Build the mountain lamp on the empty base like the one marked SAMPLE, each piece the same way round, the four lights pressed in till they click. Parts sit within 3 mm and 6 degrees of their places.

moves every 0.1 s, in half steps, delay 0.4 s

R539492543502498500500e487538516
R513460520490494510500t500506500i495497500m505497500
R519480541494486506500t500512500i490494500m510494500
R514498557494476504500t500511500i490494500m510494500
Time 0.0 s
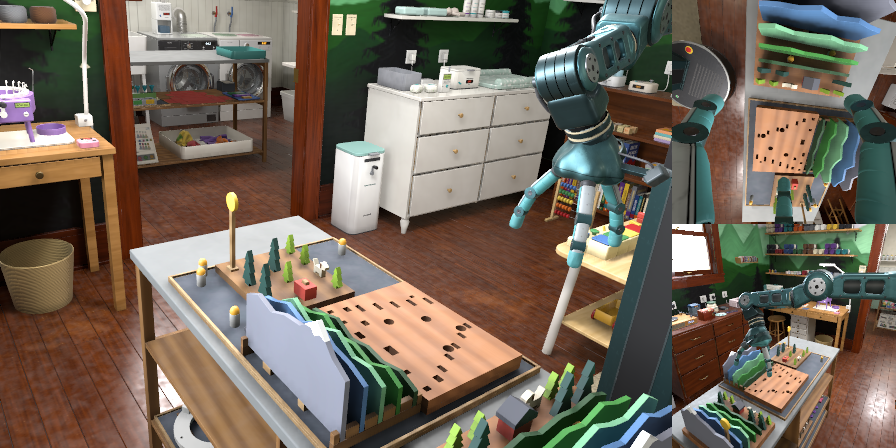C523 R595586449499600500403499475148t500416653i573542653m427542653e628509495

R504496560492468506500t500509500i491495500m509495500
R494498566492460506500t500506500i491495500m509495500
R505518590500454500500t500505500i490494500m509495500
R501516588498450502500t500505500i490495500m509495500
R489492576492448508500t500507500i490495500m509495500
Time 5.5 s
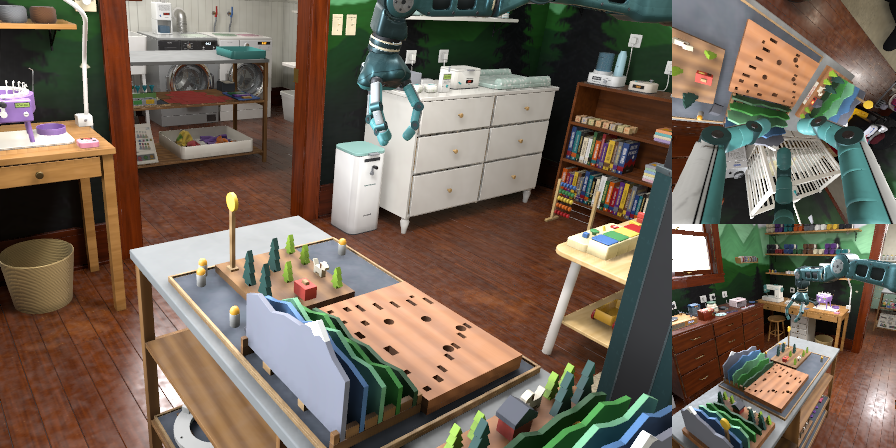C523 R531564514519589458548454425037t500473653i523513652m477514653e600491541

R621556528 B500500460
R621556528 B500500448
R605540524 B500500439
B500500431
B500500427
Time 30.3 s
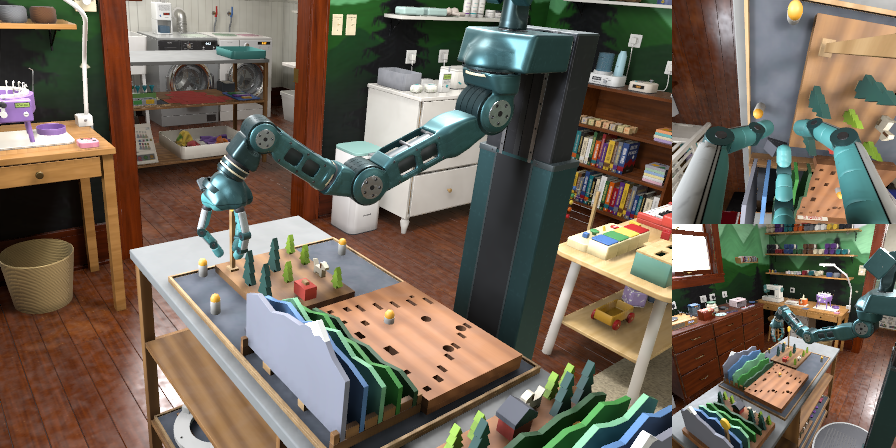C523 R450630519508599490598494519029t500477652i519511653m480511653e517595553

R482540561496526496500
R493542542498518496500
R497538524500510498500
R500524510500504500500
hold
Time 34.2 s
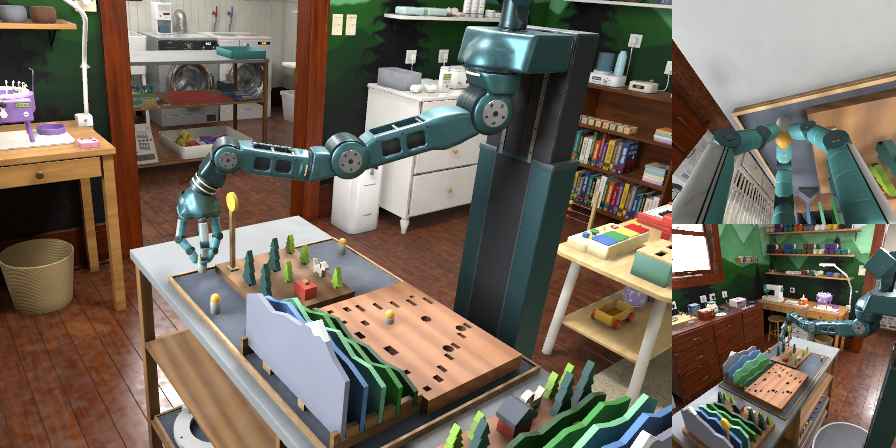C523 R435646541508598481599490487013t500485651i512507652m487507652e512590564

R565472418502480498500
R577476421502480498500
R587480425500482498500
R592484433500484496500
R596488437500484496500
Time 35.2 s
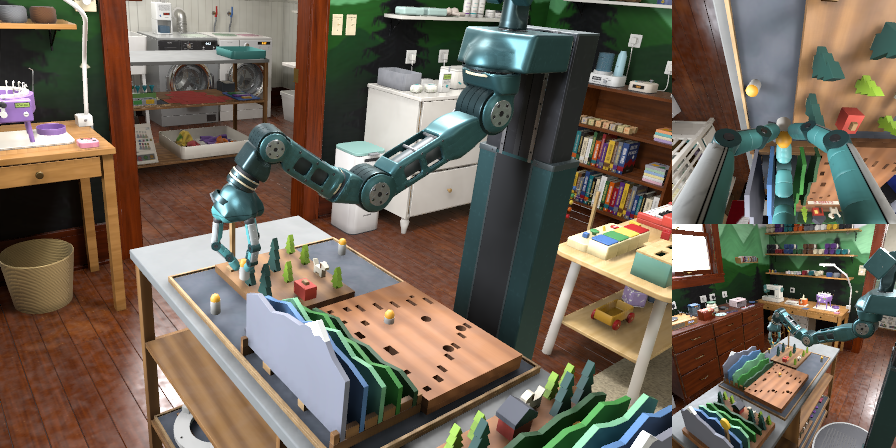C523 R468631503513598487598489519013t500485651i512507652m487507652e528606544

R608500458500484498500
R607502460500484498500
R607502462498484500500
R609502464498484500500
R609504464498484498500
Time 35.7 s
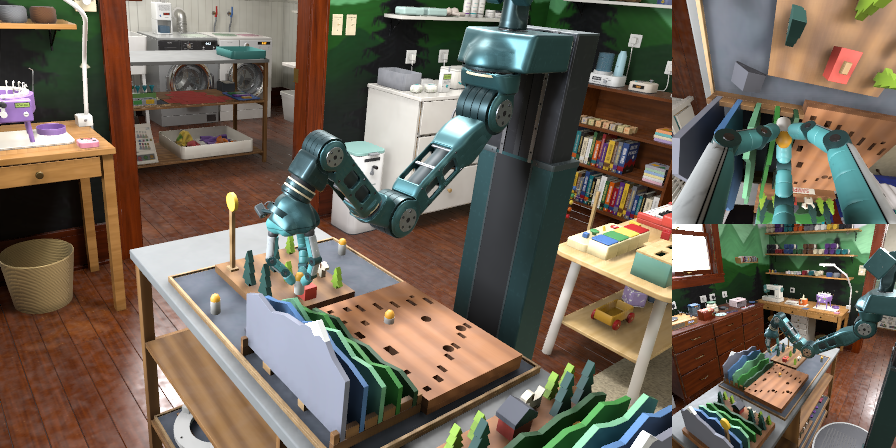C523 R497630490515598488594490533013t500485651i512507652m487507652e543616537

R609506466498484498500
R609508468498484500500
R609510468498484500500
R603514472500486498500
R593516477500490498500
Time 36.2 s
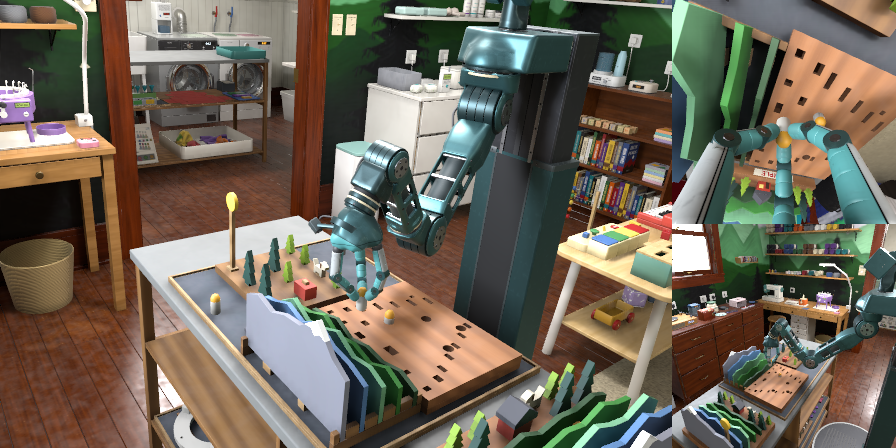C523 R526631480516598489588491547013t500485651i512507652m487507652e558622532

R579522485500492498500
R560528490502494498500
R538532495
R520530497
R506522500500500498500
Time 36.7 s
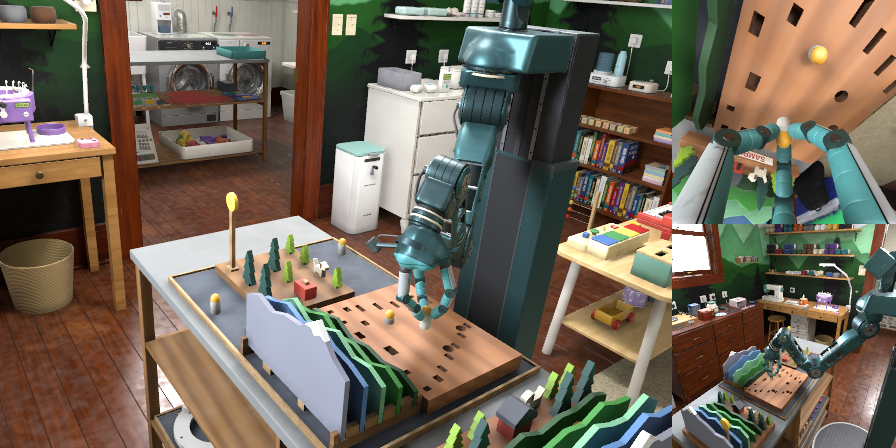C523 R552634473518598490582491557013t500485651i512507652m487507652e571626530

R500510500
R500502500
hold
hold
R500500500502500502500
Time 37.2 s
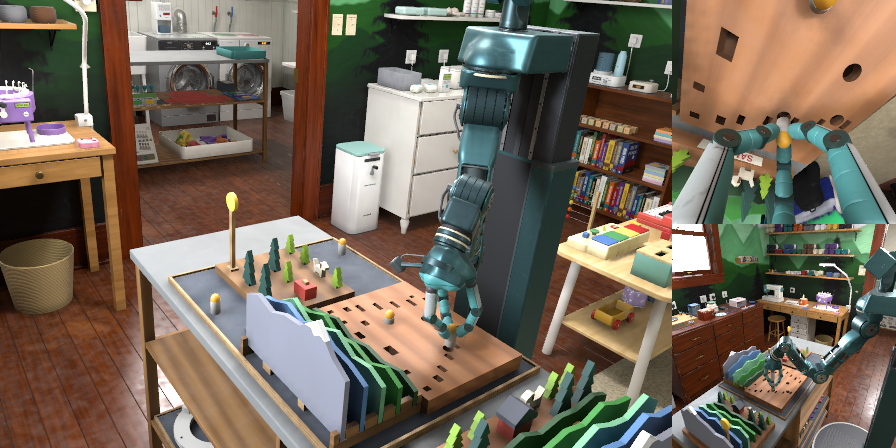C523 R561641472519598492580490559013t500485651i512507652m487507652e577630533

R498504500504500504500
R500508500504500504500
R500510500
R500510502
R498510502
R500510500
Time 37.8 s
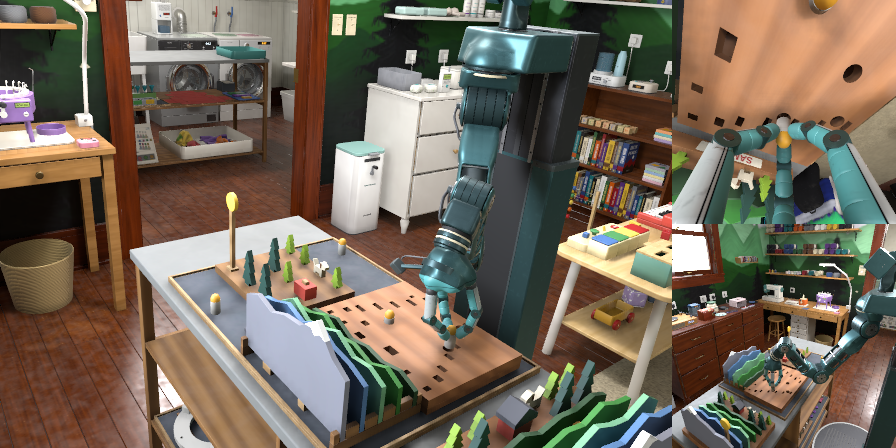C523 R561642472518598493580490559013t500485651i512507652m487507652e577630532

R500512500
R500514500
R500516500i465481470m535481470
R500514500
R500514500
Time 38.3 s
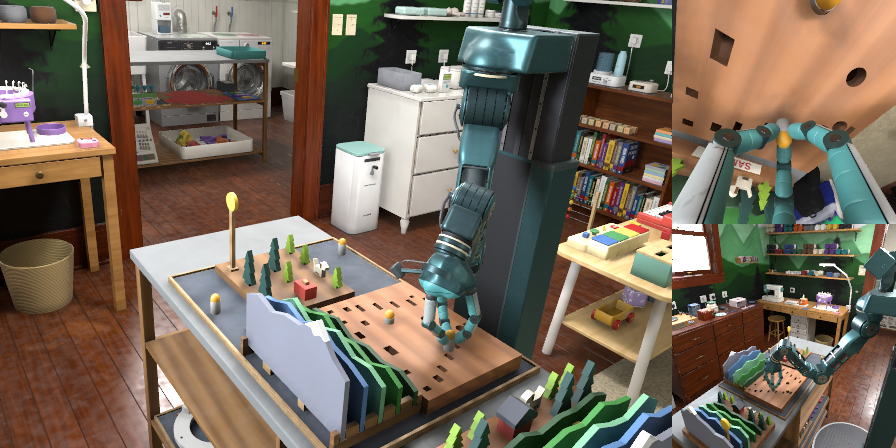C523 R561645472517598493580490559013t500485651i512507652m487507652e578631534

R500518500
R500522500
R500524500
R500524500
R500526500
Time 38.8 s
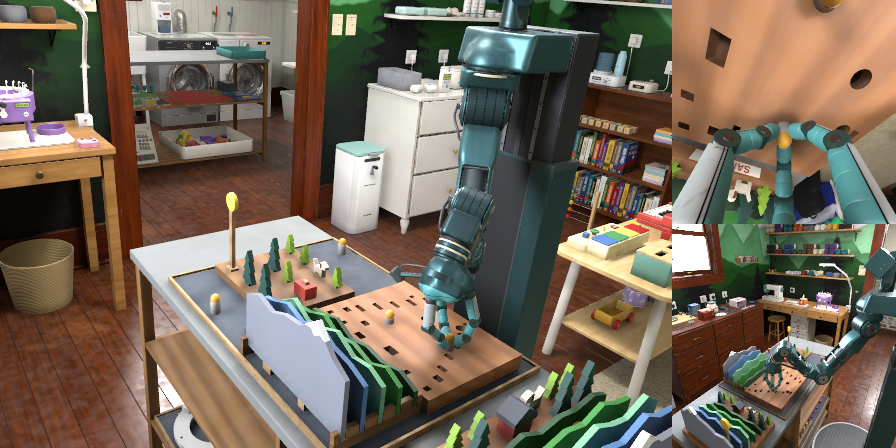C523 R561647472517598493580491559013t500486651i512507652m487508652e578631535

R498502498500500500500
R500502498502500500500
R500504498502500500500
hold
hold
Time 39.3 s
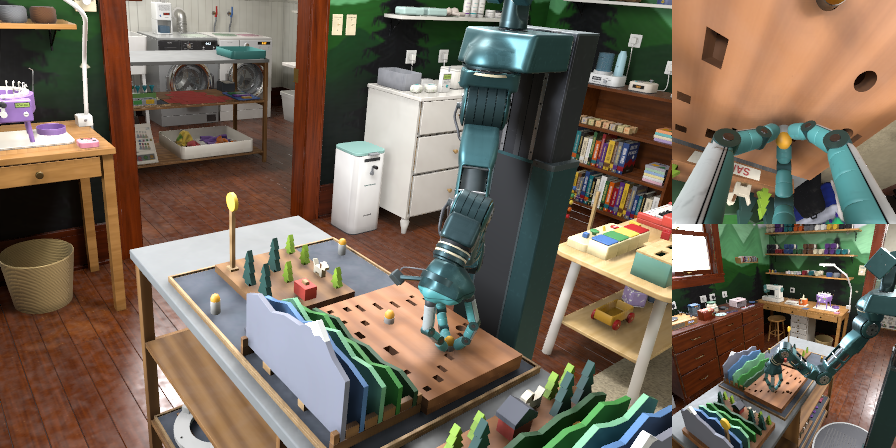C523 R561648472517598492580491559013t500485651i512507651m487508651e578632535

hold
R500500498
hold
hold
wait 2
R500500500
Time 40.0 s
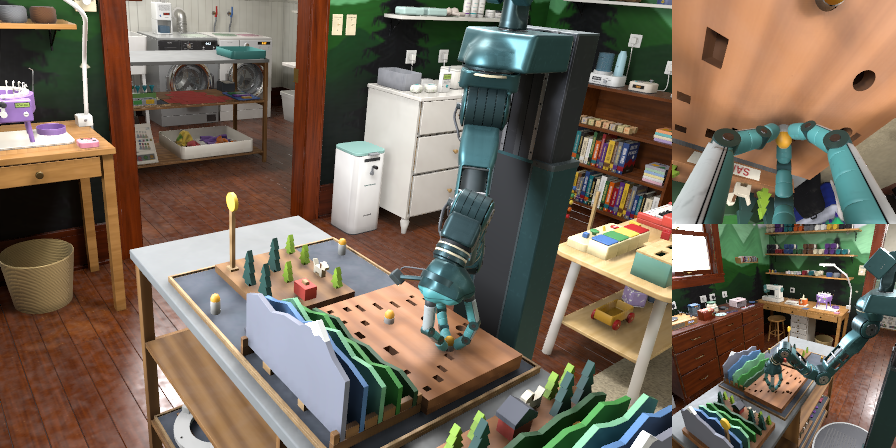C523 R561648472517598493580490559013t500485651i512507651m487508651e578632535

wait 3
Rt500519490i475486483m525486483
Rt500505498i494496497m507496497
Rt500499500i501500500m499500500
Rt500499500
Rt500499499i501500499m499501499
Rt500498499i501501499m499501499
Rt500497500i503501500m497501500
Rt500497500
Rt500499500i503502500m498501500
Rm498501500
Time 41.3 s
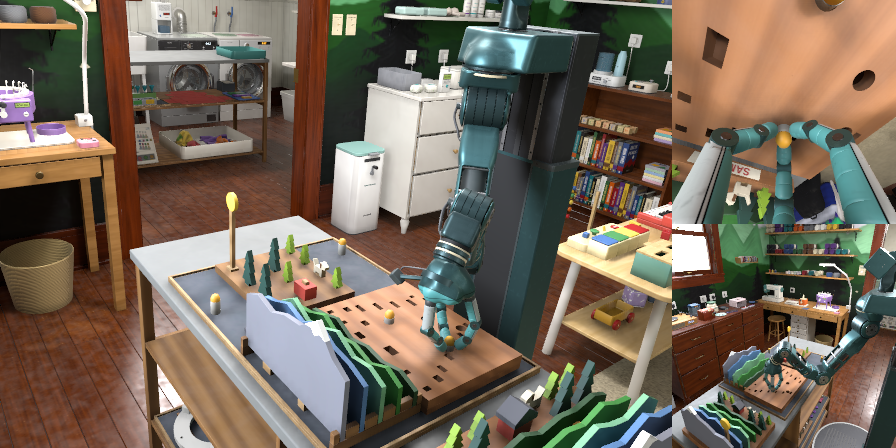C523 R561648472517598493580490559019t500482651i515509651m484509652e578632535

R500498500
R500492500t500499501i501501501
R500484500
R500474502502500500500t500498501
R500472502i501500500
R500482500
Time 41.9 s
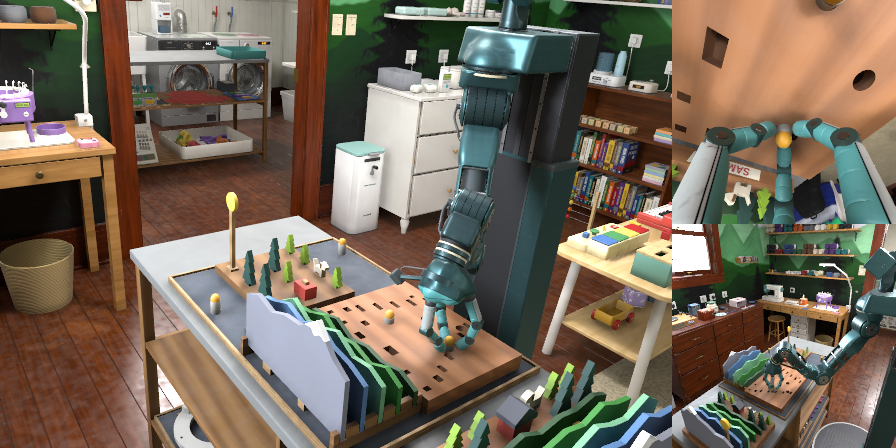C523 R561647472517598493580490559026t500480651i518511652m481511652e578632535

Rm499500500
Rt500499500
hold
R494498502t500495500i504502500m496502500
R478496505500504500500
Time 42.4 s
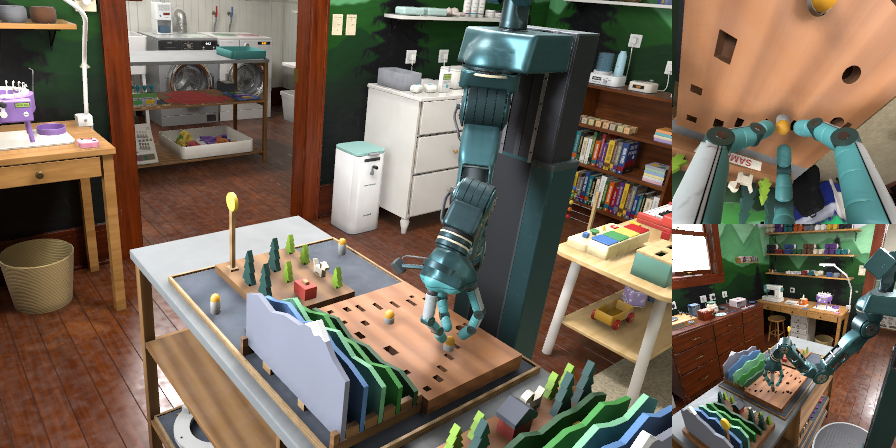C523 R561642472517598494580490559028t500478652i520511652m481511652e578629532

R460492511502506500500
R439490516504510500500
R423488519504512500500
R409486525504514502500
R399484529506516504500
R393484530506518504500
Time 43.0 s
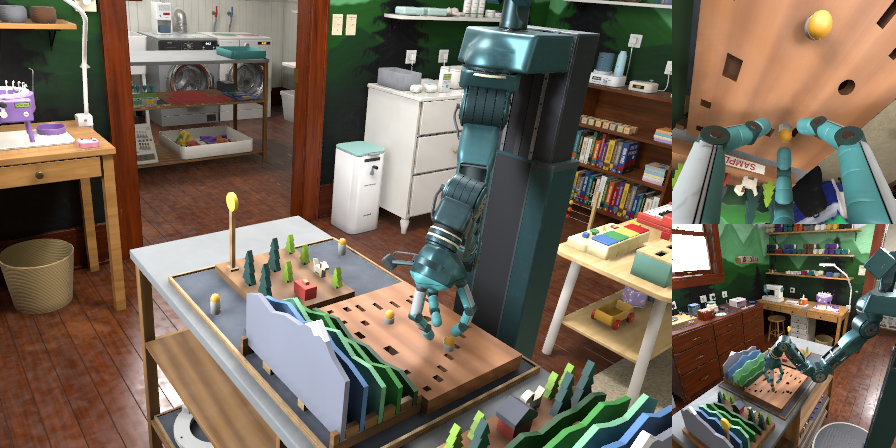C523 R553641474516599495583489555037t500473652i523513652m477513652e573628532

R393486530506518502500
R393488530506516504500
R393488530504516504500
R391490532504516504500
R393492530504514504500
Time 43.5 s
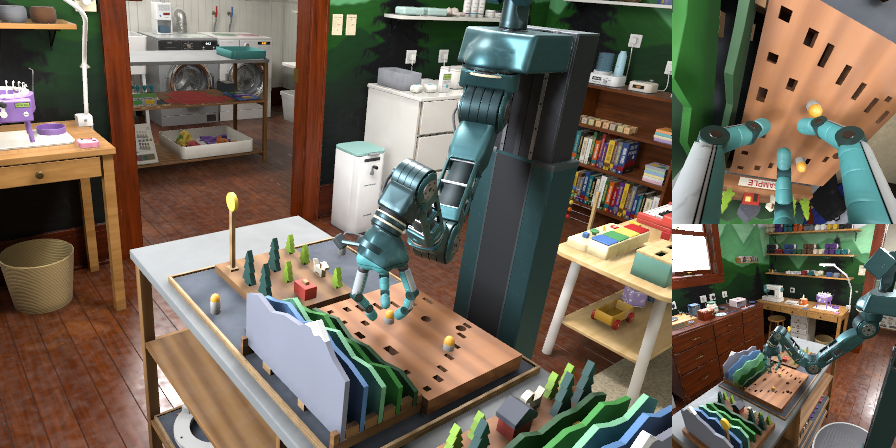C523 R526637482514599497590488541037t500473652i523513652m477513652e559623532

R391494530504514506500
R391496528504514506500
R393500528502514506500
R391502528502514506500
R391504526502512508500
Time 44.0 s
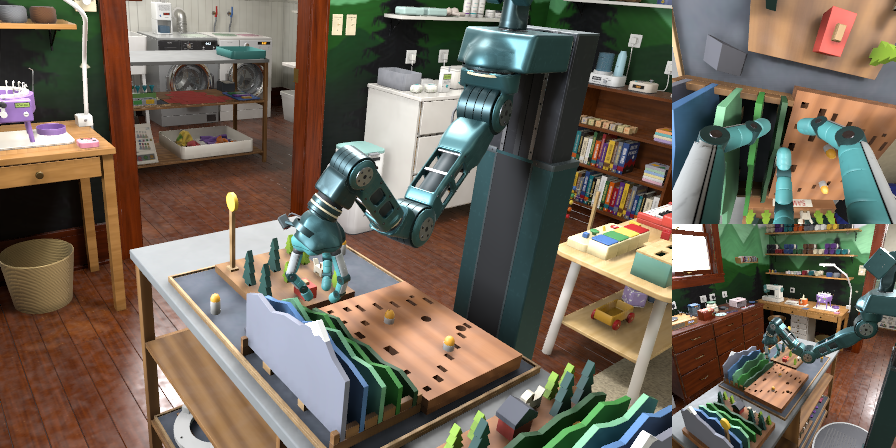C523 R500635489512599499595489529037t500473652i523513652m477513652e547616534

R393506526500512508500
R401510525500510508500
R411516523500508510500
R429522522498506510500
R447528516498504508500
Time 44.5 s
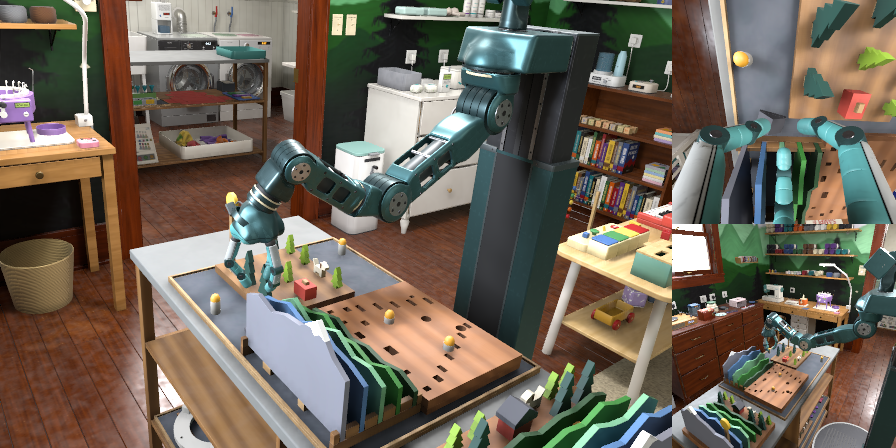C523 R467636498507600501599493516037t500473652i523513652m477513652e530601537

R468534511
R484532505
R494520502
hold
R500500498
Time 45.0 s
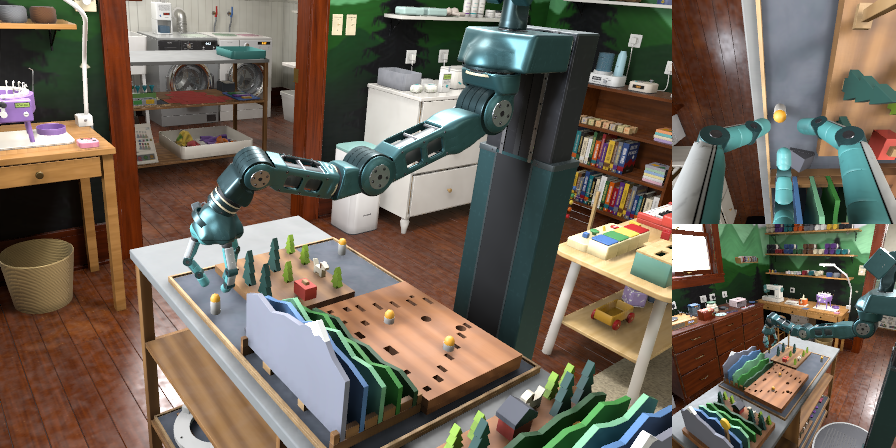C523 R450642504502600500599498511037t500473652i523513652m477513652e522590540

R500498498500500502500
hold
hold
R500510500
R500520500
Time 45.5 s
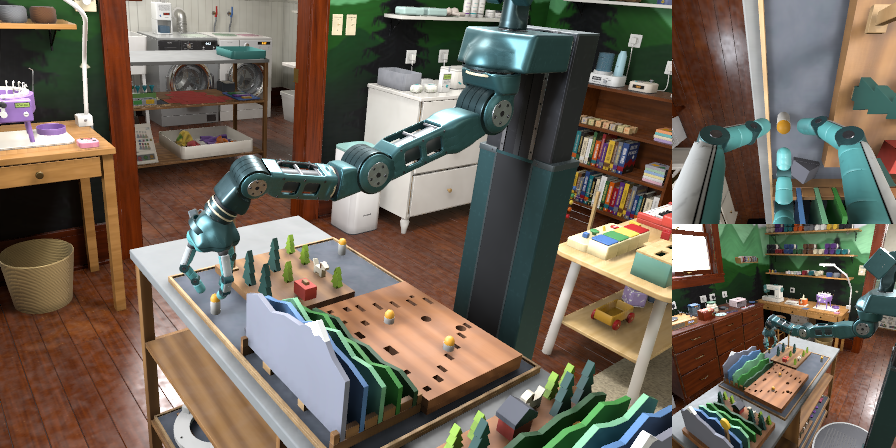C523 R449644504501600500599499511037t500473652i523513652m477513652e522590541

R500524500
R500524500
R500520500
R500516500
R500508500
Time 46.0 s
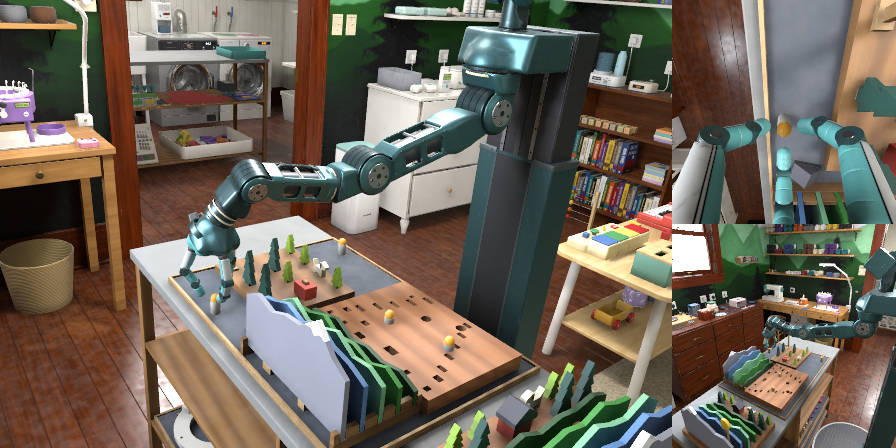C523 R449648504500600500599500511037t500473652i523513652m477513652e522590541

R500504500
hold
hold
hold
Rt500504500i496498500m503498500
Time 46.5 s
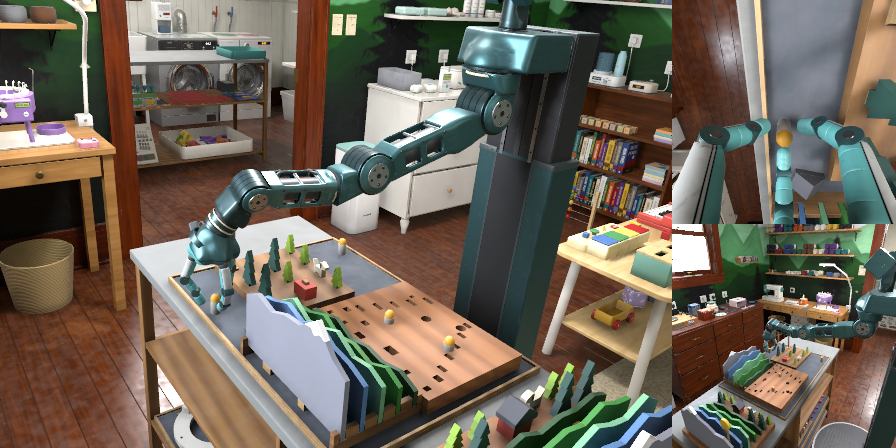C523 R449651504500600500599500511037t500473652i523513652m477513652e522590541

hold
Rt500504500i496498500
Rt500504500i496498500m503498500
Rt500504500i496498500m503498500
Rt500504500i496498500m503498500
Rt500504500i496498500m503498500
Rt500504500i496498500m503498500
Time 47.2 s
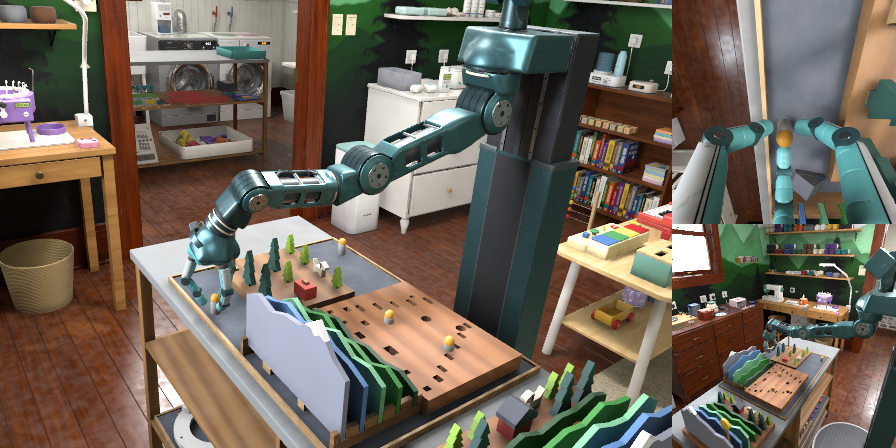C523 R449651504500600500599500511029t500477652i520511652m480512652e522590541

Rt500504500i496498500m503498500
Rt500504500i496497500m504498500
Rt500505498i493496496m506496497
Rt500516491i478487485m521488487
R500502500t500526483i467481472m532481474
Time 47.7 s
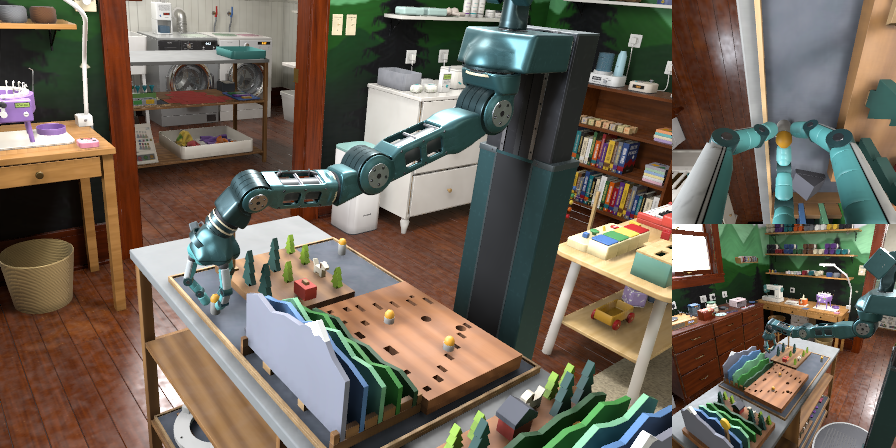C523 R449651504500600500599500511018t500483652i515508653m484509652e522590541

Rt500529480i465480469m535480470
Rt500527481
Rt500527482m534480471
hold
hold
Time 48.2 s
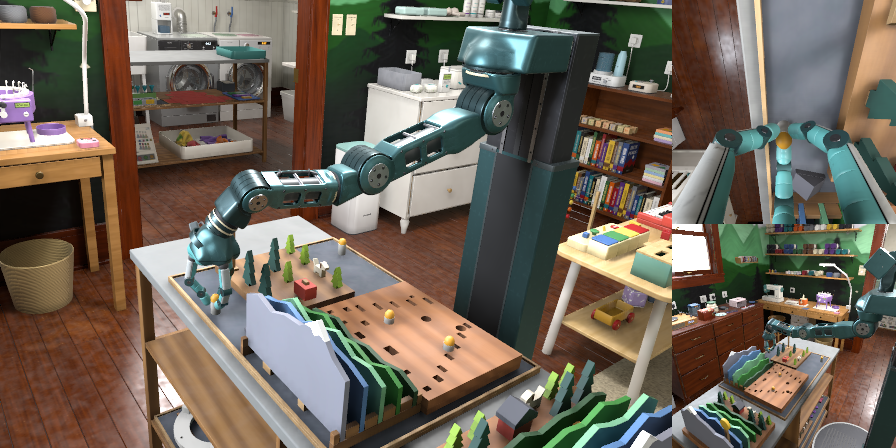C523 R449652504500600500599500511013t500486651i512507652m486508651e522590541

R500496500
R500486500e500492502
R500474500e500476502
R500462500e500466502
R500452500e502466502
R500458500e502468502
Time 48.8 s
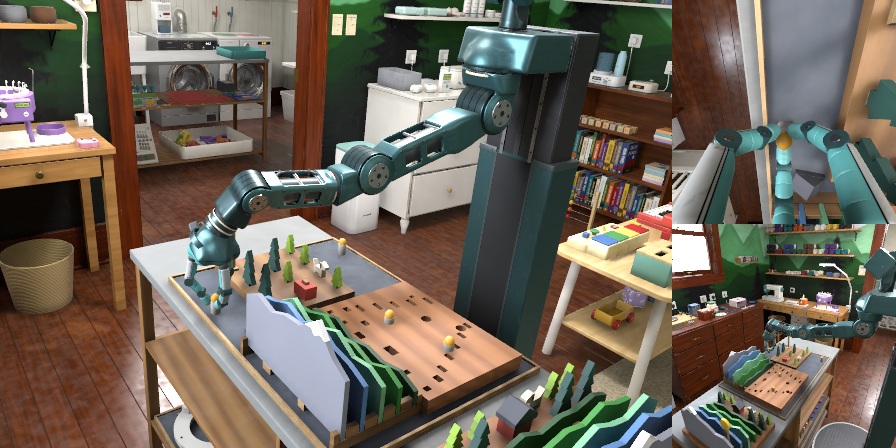C523 R449651504500600500599500511013t500486651i512507651m486508651e522590541

R500466500e500468502
R500472500e500468502
R500470500e502468502
R500468500e502468502
R502468500e502468502
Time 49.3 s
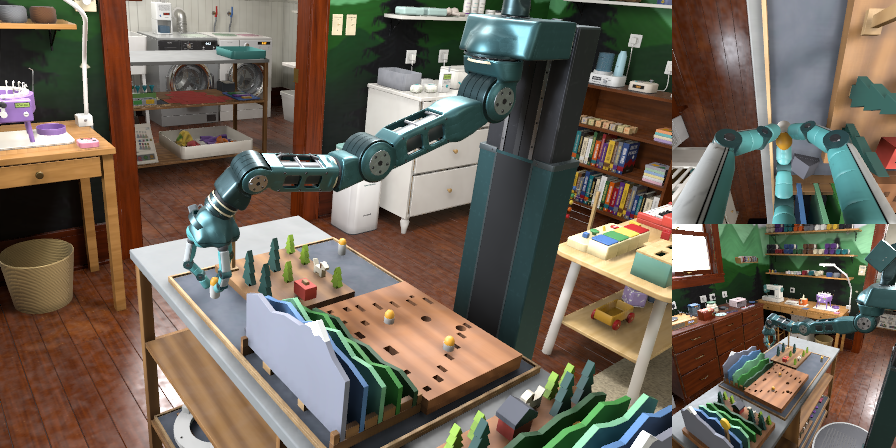C523 R449640504500600500599500511013t500486651i512507651m486508651e522581541

R502464500e502464502
R500462500e500460502
R500464500e500462500
R500464502e500464502
R500460500e500462502
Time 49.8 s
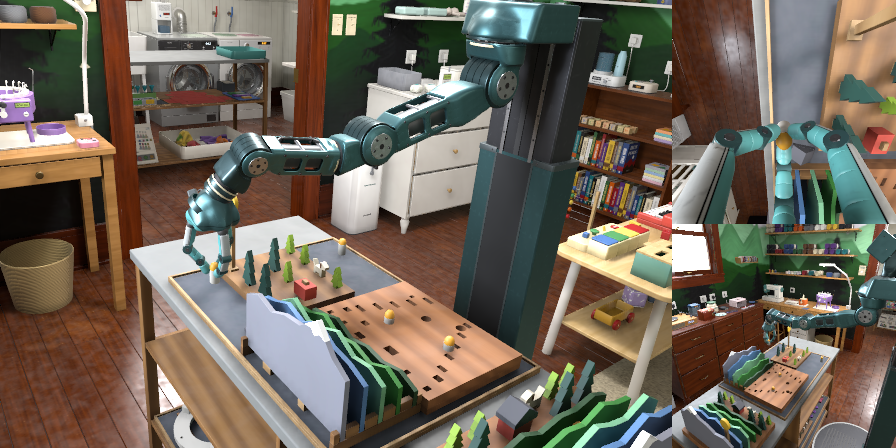C523 R449632504500600500599500511013t500486651i512507651m486508651e522572541

R500462500i466481471e500462500
R500464500e500464500
R500466500e500466500
R500470500e500466500
R500480500e500466500
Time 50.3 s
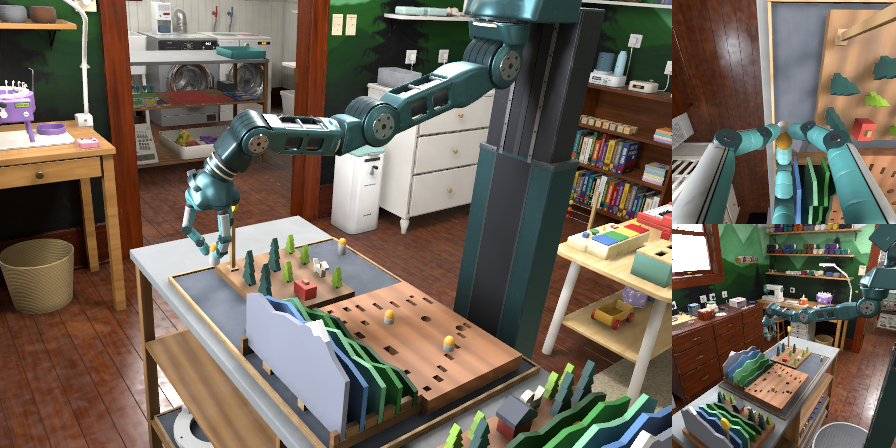C523 R449621504500600500599500511013t500486651i512507651m486508651e522562541

Re502478500
hold
hold
hold
hold
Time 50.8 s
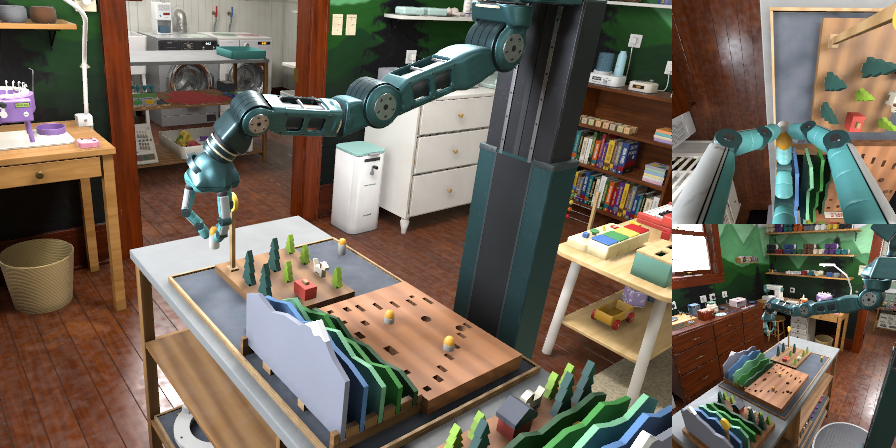C523 R449614504500600500599500511013t500486651i512507651m486508651e522553541

R510502496500502500500
R522504495500504498500
R538510491502506496500
R552512488502508496500i466482471
R573518484502510498500t500526483i466482471
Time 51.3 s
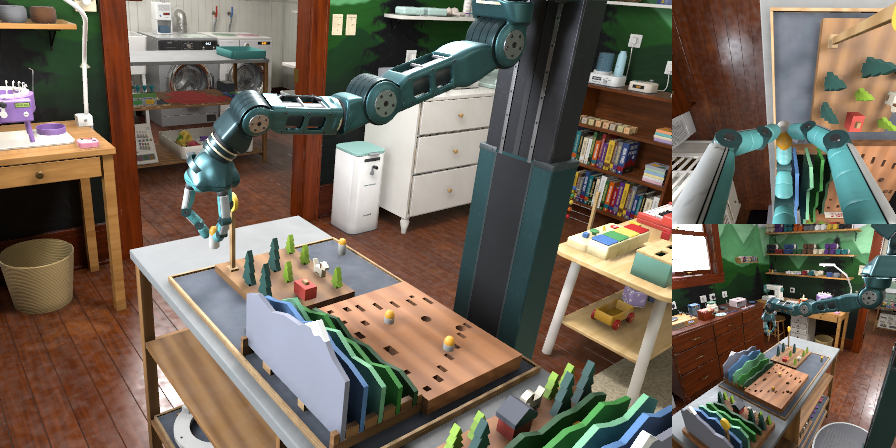C523 R449614504500600500599500511013t500486651i512507651m486508651e523555541

R591520485504512498500i466482471
R605520486504512498500i466482471
R611520486502510498500i466482471m535480470
R612522488502510498500i466482471
R612520490502510498500i465482471
